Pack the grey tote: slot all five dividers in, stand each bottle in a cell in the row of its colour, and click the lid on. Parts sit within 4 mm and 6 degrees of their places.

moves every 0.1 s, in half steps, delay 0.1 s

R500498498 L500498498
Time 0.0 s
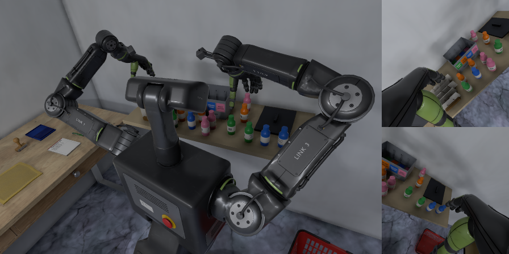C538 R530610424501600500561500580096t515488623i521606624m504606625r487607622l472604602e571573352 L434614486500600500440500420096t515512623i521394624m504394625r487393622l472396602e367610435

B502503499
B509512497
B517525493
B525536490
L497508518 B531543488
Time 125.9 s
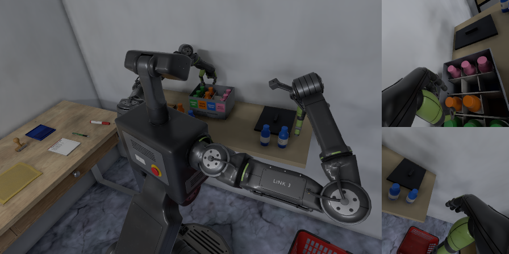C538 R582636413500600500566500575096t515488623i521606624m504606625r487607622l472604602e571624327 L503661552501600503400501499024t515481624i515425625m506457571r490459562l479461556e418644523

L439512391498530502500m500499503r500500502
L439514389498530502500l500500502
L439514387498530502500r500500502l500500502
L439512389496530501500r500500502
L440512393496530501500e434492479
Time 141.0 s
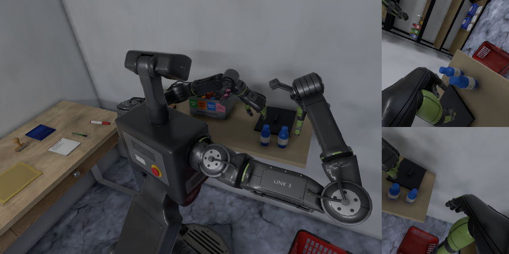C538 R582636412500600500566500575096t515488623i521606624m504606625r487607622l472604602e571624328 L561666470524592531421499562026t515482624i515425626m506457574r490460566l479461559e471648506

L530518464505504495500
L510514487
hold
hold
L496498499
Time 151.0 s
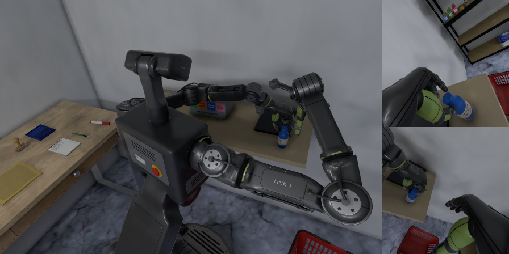C538 R582636413500600500566500575096t515488623i521606624m504606625r487607622l472604602e571624328 L584675460521598497403521515019t515477624i515430626m506457574r490460566l478461559e482645497

L496498499t500497500i500505500
Lt500497500i500505500
Lt500496500i500505500
Li500506500
Lt500498500i500504499
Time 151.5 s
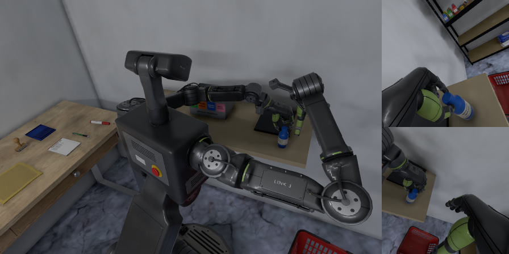C538 R582636413500600500566500575096t515488623i521606624m504606625r487607622l472604602e571624328 L584675460521598497403521515013t515474624i515436626m506457574r490460566l478461559e482645497

Lt500492498i501510497m500500498r500499498l501499499
Lt501485496i502515495m500500497r500500497l501499497
L498494500t502483495i503516494m500500497
L496472501t501482495i503518494m500500497r500500497l501500497e506466503
L491444507500498500500m500500497r500500497e498432514
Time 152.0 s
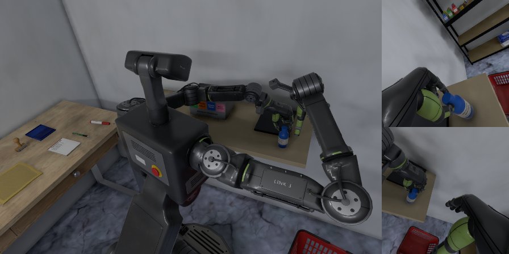C538 R582636413500600500566500575096t515488623i521606624m504606625r487607622l472604602e571624328 L584673460520598497403521515011t515473624i516438625m506457571r490460563l479460556e482643497

L473422530500492500500t501482495m500500497l500500498e483422528
L453416555500486502500m500500497r500500497l500500498e463438539
L432432580500480502500e443458552
L420454595499476504500m500500497r500499497l500499498
L415468600499474504500
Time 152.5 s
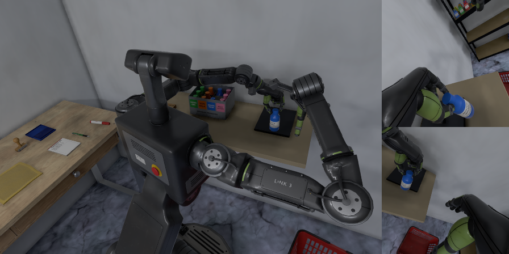C538 R582636413500600500566500575096t515488623i521606624m504606625r487607622l472604602e571623328 L573656473520598499402520503011t515473624i515438625m507457567r490460559l479460554e474629506

L417466600499474504500m500500497r500499498l500499498e424496546
L417468600499472504500
L417470600499472504500
L417468600499474504500m500499499r500499499l500499499
L417468600499474504500
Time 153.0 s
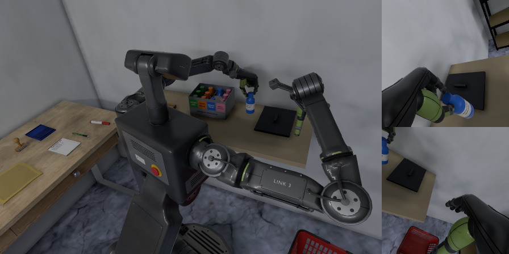C538 R582636413500600500566500575096t515488623i521606624m504606625r487607622l472604602e571623327 L549647503516599503404517476011t515473624i515438625m507456563r490459557l478459551e448627520

L417468600499472504500e424484518
L417468602499472504500i503516495r499498499e429480513
L419466598501474504500e436482508
L419466598501474504500e436490506
L419472598499474504500e441492503
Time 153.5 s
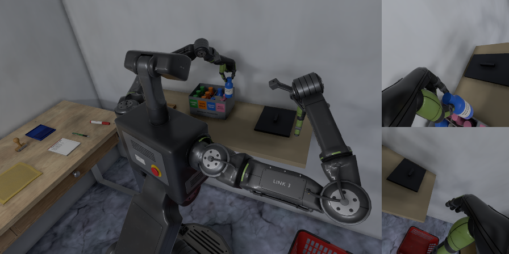C538 R582635413500600500566500575096t515488623i521606624m504606625r487607622l472604602e571624327 L527639530512599506413514453011t515473624i516438626m507456563r490457556l478458551e429623523

L425480591499476504500e451492500
L445506564500484502500
L473524530500492500500
L490524511
hold
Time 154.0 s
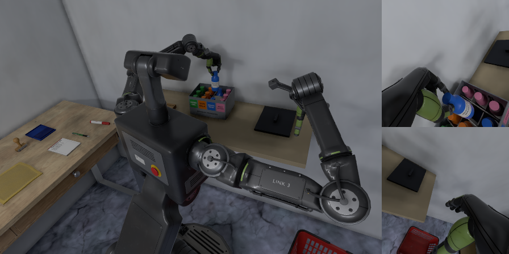C538 R582635413500600500566500575096t515488623i521606624m504606625r487607622l472604602e571624328 L515641545510599507419512442011t515473624i516438626m507456563r490457556l478458551e420624523

hold
Lt503481495
L498498498
L498506500503500494500
L498516500506500491500
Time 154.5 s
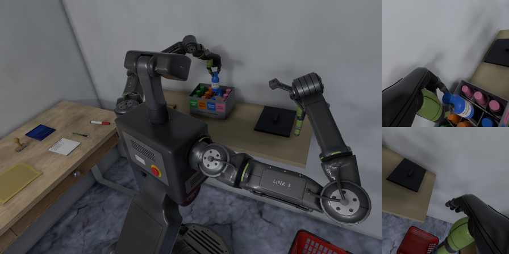C538 R582635413500600500566500575096t515488623i521606624m504606625r487607622l472604602e571624328 L515642545510599507419512442011t516473624i516438626m507456563r490457556l478458551e420625524

L496534499503500492500
L496554497
L496570497
L498578498
L498580500e486530498
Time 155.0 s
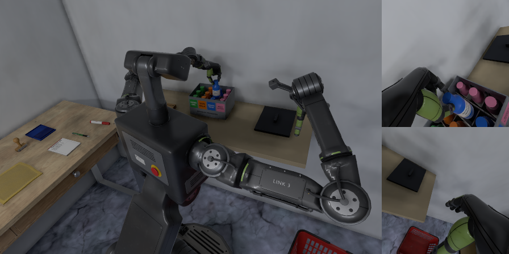C538 R582635413500600500566500575096t515488623i521606624m504606625r487607622l472604602e571624328 L515655545514599510420517442011t516473624i516438626m507456563r490457556l478458551e415632523

L498574500e486524498
L498556498
L498534498
L498514498
hold
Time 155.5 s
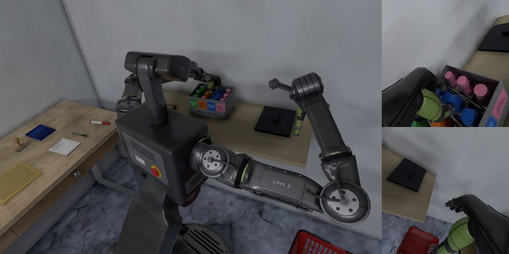C538 R582635413500600500566500575096t515488623i521606624m504606625r487607622l472604602e571624328 L515671545514599510420517442011t516473624i516438626m507456563r490457556l478458551e413638523

L498496500
hold
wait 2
L496500499
L496506501
L498508502
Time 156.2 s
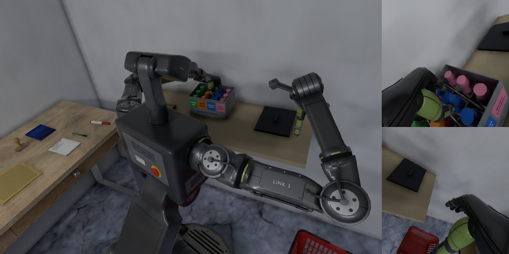C538 R582636413500600500566500575096t515488623i521606624m504606625r487607622l472604602e572624328 L515672545514599510420517442011t516473624i516438626m507456563r490457556l478458551e412639523

L498506500t501486496i501513496
L498504498t500495499i500504499
Lt500501500i500499500
Lt500503500i500497500
Lt500505500i500496500
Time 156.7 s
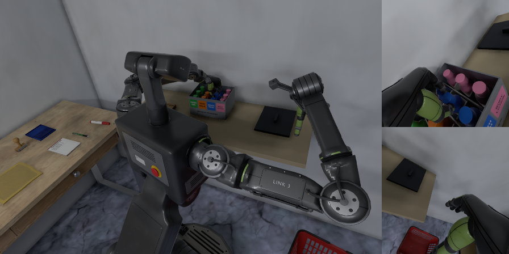C538 R582636413500600500566500575096t515488623i521606624m504606625r487607622l472604602e572624328 L515673545514599510420517442013t516474625i516436626m507456563r490457556l478458551e412639523

hold
Lt500501500i500496500m500501502r500501502l500501501
Lt500498500m500501506r500502504l500502504
L498494500r501503505l501503504
L498474500m500500506r500501506l501501505
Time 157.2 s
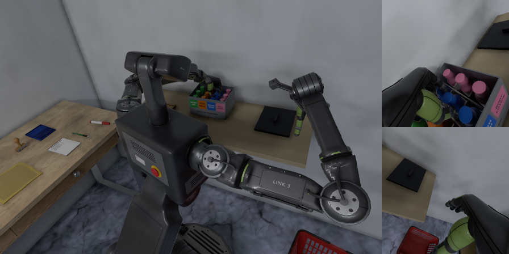C538 R582636413500600500566500575096t515488623i521606624m504606625r487607622l472604602e572624328 L515673545514599510420517442018t516477625i516431626m507456565r490458557l478459552e412639523

L498454500i499501500m500500506
L498448498m500500502r500500504l501500503
L498454498t499500500m499500502l501501502
L498472500m499500502r500500502l500500502
L496490499r500500502
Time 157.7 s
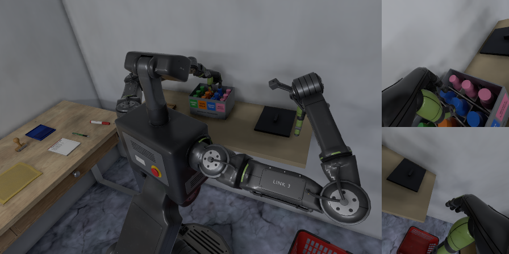C538 R582636413500600500566500575096t515488623i521606624m504606625r487607622l472604602e572624328 L515664545514599510420517442017t516476625i515431626m507457572r490459564l479461558e413636523

Ll500500501
L498498500
L496498501502500500500t500501500i500499500
L486498514507504507500
L473500530514510514500
L456502548521516524500
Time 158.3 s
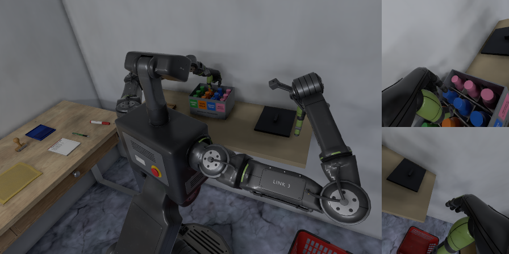C538 R582636413500600500566500575096t515488623i521606624m504606625r487607622l472604602e572624328 L513663547511599513418516445018t515476625i515430626m506457574r490460566l479461560e413635523

L442504562527518531500
L436504569531520535500e480482499
L441506565529520533500e482484497
L456514546521514524500
L476524522512508512500
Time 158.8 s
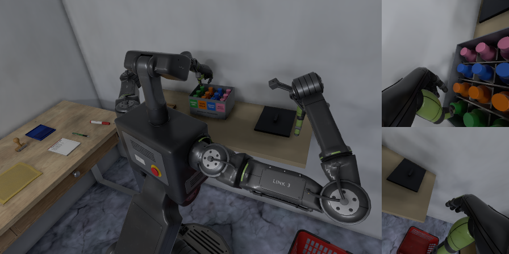C538 R582635413500600500566500575096t515488623i521606624m504606625r487607622l472604602e571624327 L497664564487592536408502462018t515476625i515430626m506457574r490460566l479461560e408632522

L491516509505504505500
hold
hold
L498496498
hold
hold
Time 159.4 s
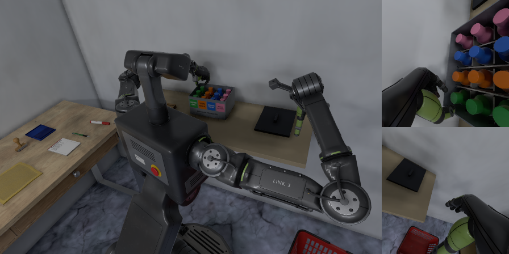C538 R582635413500600500566500575096t515488623i521606624m504606625r487607622l472604602e571624327 L496667566485591539407500464018t515476625i515430626m506457574r490460566l479461560e407633522

L498508500
L498520500
L498524498
L496522499500500502500i500500499
L496512499
hold
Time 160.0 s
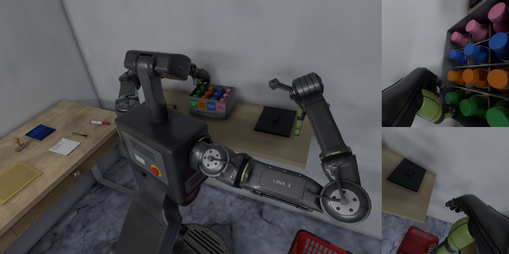C538 R582636413500600500566500575096t515488623i521606624m504606625r487607622l472604602e571624327 L496672566484591539407499464017t515475624i515430626m506457574r490460566l479461560e407634522

hold
Lt500496500i500504500
hold
Lt500495500
Lt500496500i500504500
Lt500499500i500499500
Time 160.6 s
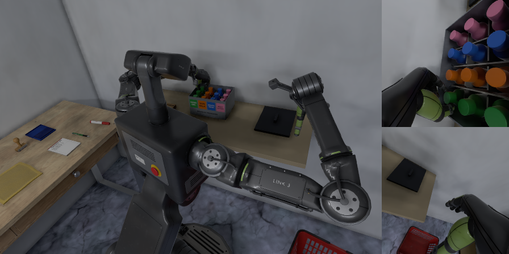C538 R582635413500600500566500575096t515488623i521606624m504606625r487607622l472604602e571624328 L495673566484591539407499464011t516471625i515433625m506457574r490460566l479461560e407634522

Lt500495499i501506499m500500499r500500499
Lt501489497i502512497m500500497r500500497l501500498
Lt501484495i502517495
Lt501484495m500500497r500500497l501500497
L498494498t501483495i502516495m500500497r500500497l501500497
L500486500m500500497r500500497
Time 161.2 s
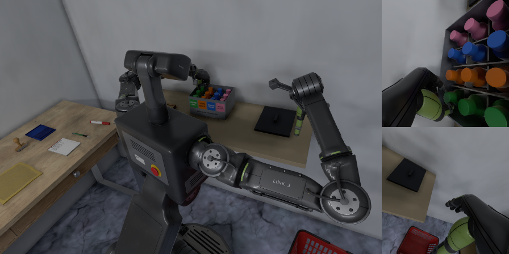C538 R582635413500600500566500575096t515488623i521606624m504606625r487607622l472604602e571624328 L495673567484591539407499464009t515470624i516435625m506457571r490460563l479461557e407634522

L500460502m500500497r500500497l500500498
L499436504m500500497r500500497l500500498
L499420504
L500414500m500500497r500499497l500499498
L500412498e512460500
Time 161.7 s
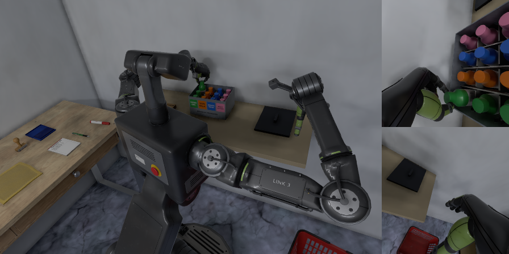C538 R582635413500600500566500575096t515488623i521606624m504606625r487607622l472604602e571624327 L496659567484591539407499464009t515470624i516435625m506457566r490460559l479461554e409629523

L498416500e516464501
L496430499m500499498r499499499l500499499e516474501
L498448498e512480500
L498470500
L498488500502500500500t502484495m500499499r500499499l500499499
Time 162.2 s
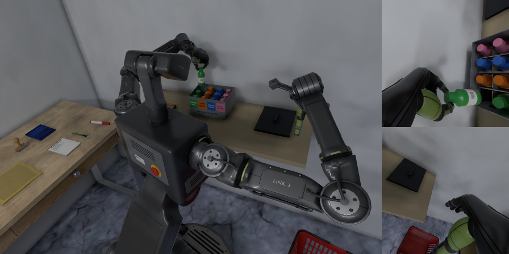C538 R582635413500600500566500575096t515488623i521606624m504606625r487607622l472604602e571624327 L496641567484591539407499465009t515470624i516435625m506456563r490458557l478459552e412622523

hold
hold
L498508500
L498518500498500498500
L498536500
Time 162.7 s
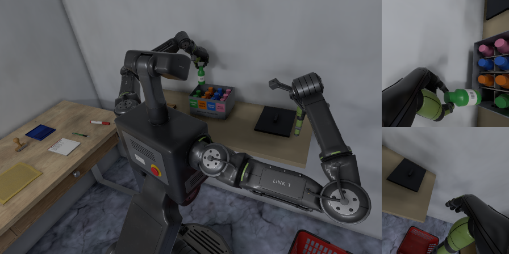C538 R582636413500600500566500575096t515488623i521606624m504606625r487607622l472604602e571624327 L496641568484590540407499464010t516470624i516435625m506455562r490458556l478458551e412623523

L496554497
L496570497
L498578498
L498578498502500500500
L499574494504500501500
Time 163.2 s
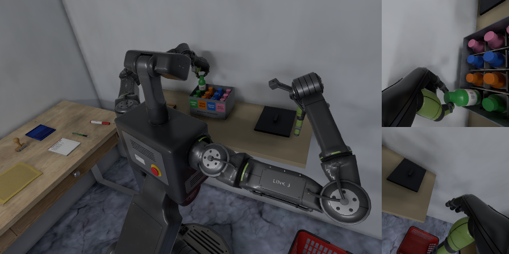C538 R582635413500600500566500575096t515488623i521606624m504606625r487607622l472604602e571624327 L496659567485591539407500464010t516470624i516435625m506455562r490458556l478458551e408631522

L501556492504500501500e494514499
L501536492504500501500
L499512496504500501500
hold
hold
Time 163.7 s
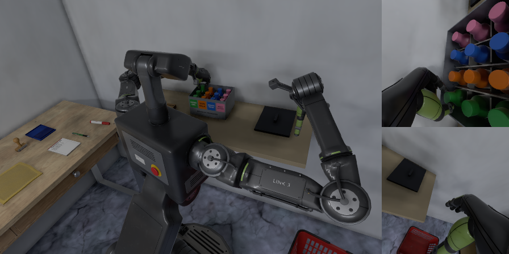C538 R582635413500600500566500575096t515488623i521606624m504606625r487607622l472604602e571624327 L496671567484589542407500464010t516470624i516435625m506455562r490458556l478458551e407634522

L498502500
L498504498502500502500
L498506498
L498506498t502487496i501512496
Lt500496499i500504499
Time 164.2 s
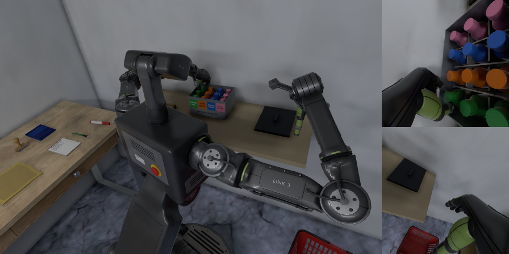C538 R582635413500600500566500575096t515488623i521606624m504606625r487607622l472604602e571624327 L496672566483589543407499464010t516470624i516435625m506455562r490458556l478458551e408634522

Lt500501500i500499500
Lt500503500i501497500
hold
L498498500t500502500
L498494500t500503500m500501502r500501501l500501501
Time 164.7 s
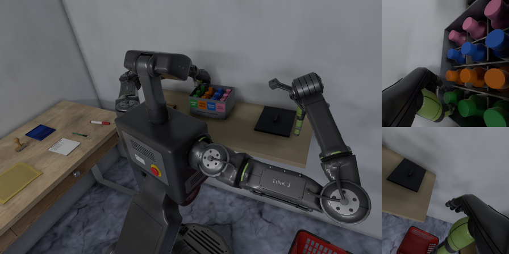C538 R582635413500600500566500575096t515488623i521606624m504606625r487607622l472604602e571624327 L496672566483589543407499464014t516472624i516432625m506455562r490458556l478458551e407634522

L498478500i499500500m500501506r500503503
L498460500r500502506l501502505
L498454498m500500506
L498458498m500500506l500501503
L498474498m500500505r500500502l500500504
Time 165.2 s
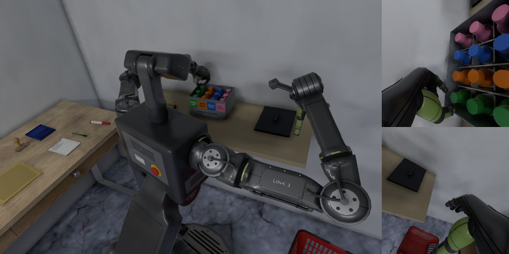C538 R582635413500600500566500575096t515488623i521606624m504606625r487607622l472604602e571624327 L496666567483589543407499464016t515475624i515431625m506456568r490460561l479461555e408632522

L498490500m500501503r500500502
Lm500500502r500500502l501500503
Lr500500502
L501498494498500500500t500503500i500497500r500500502
L505498481487500494500
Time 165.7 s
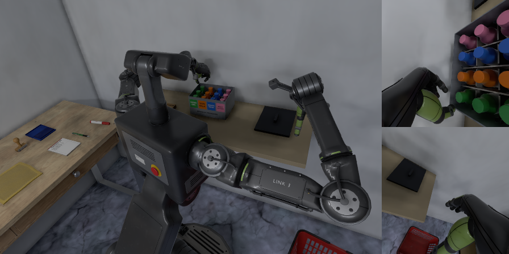C538 R582636413500600500566500575096t515488623i521606624m504606625r487607622l472604602e571624327 L496663567483589543407499464016t515475624i515431625m506457574r490460564l479461559e408631522

L512498463472500487500
L517500446454500483500
L521504434445500479500
L517514446454498483500
L512522463469498489500
